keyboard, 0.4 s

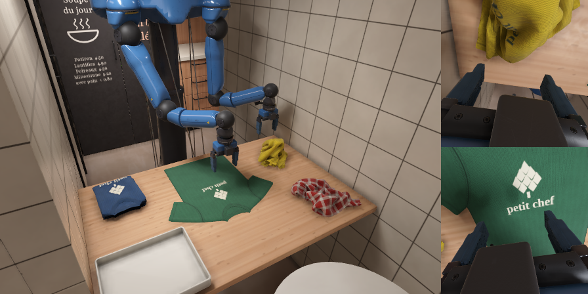R 25 704 1004, 0 100 0, -89 0 -46, 94. L 260 703 1346, 0 100 0, -89 0 -46, 94. Base. Camera 829, 1 52 86, 100 -1 0

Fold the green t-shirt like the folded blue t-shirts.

B 17 -11 1.0
